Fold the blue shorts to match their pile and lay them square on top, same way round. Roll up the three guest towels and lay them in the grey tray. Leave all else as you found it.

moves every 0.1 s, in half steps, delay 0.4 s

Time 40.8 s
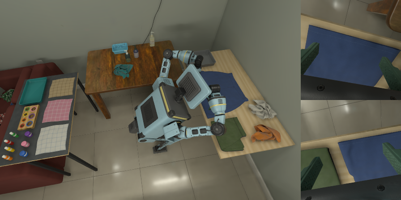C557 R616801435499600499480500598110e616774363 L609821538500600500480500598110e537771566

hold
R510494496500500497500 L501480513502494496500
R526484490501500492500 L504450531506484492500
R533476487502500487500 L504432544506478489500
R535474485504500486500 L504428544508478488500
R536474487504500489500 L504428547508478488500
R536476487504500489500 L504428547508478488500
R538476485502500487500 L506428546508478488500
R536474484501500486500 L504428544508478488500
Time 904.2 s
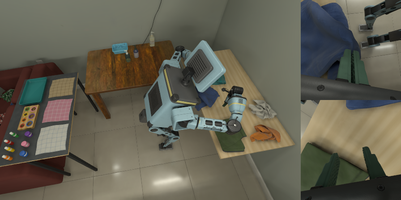C557 R657809439491599506554500584043e637765363 L607811497491588454402500520003e569777584

R500502518499488499500 L492500531500512500500
R500502521499490499500 L491500529500512500500e475488508
R500502521500490500500 L494500529500512500500
R500504521501490499500 L495500528500512500500
R499506520500490500500 L495502528500512500500
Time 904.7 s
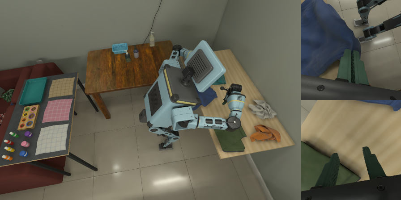C557 R657809445492600504544500590043e638765369 L604811505485588456405500532003e562775586

R499502523499490499500 L495500528500512500500
R499502523499492499500 L495500528501510501500
R499504520500492500500 L497498527500510500500
R499504520500492500500 L497498524500510500500
R499504520501492499500 L499500523500510500500
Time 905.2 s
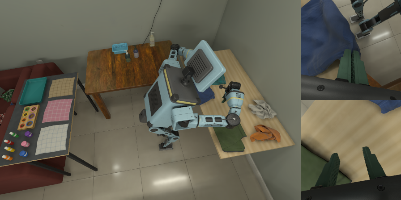C557 R657810451492600503535500594043e639765375 L602811513480588457409500542003e556773588

R499504520501492499500 L499500523500508500500
R500504518500492500500 L499500523500508500500
R497504518499494499500 L499500520500508500500
R498504515499494499500 L500500518501508501500
R499502514500494500500 L500500516501508501500
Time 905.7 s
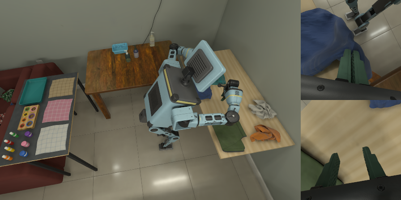C557 R657811457493600502527500596043e639765382 L601811521476588460414500551003e553772588

R499500508 L501500510
R500500503
hold
hold
hold
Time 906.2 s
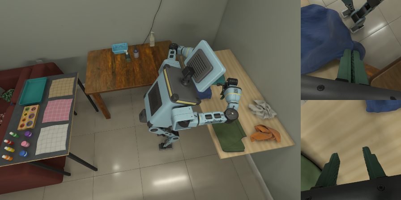C557 R657812461493600501522500598043e639765386 L601812525473588462418500557003e552772588

L500498500
hold
hold
hold
hold
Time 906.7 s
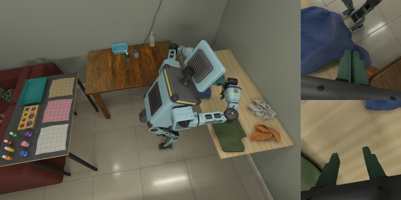C557 R657812461493600501522500598043e639765386 L601812525473588462418499557003e552772588

hold
hold
hold
hold
hold
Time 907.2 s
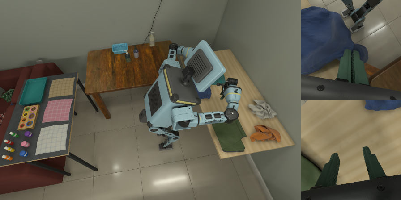C557 R657812461493600501522500598043e639765386 L601812525473588462418499557003e552772588

hold
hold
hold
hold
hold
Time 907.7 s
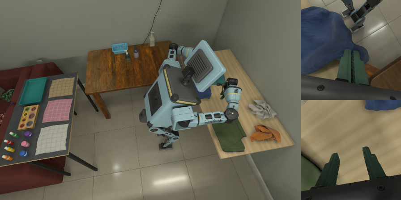C557 R657812461493600501522500598043e639765386 L601812525473588462418499557003e552772588

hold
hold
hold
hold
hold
